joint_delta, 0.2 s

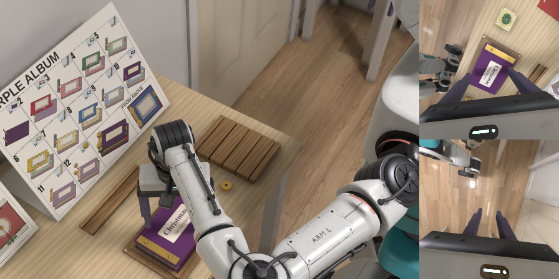R joints 126 82 -101 124 -71 108 -49, 320 -360 988, 0 0 -100, 100 5 0, 42. L joints 118 79 -115 112 95 -91 -19, 385 403 891, 0 1 -100, 78 63 0, 110. Torso joints 291. Base. Camera -36 867 1915, 37 -51 -77, -80 -59 0

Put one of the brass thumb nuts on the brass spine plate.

R500500500500500500499500 L481457518537514513836500 B500500500
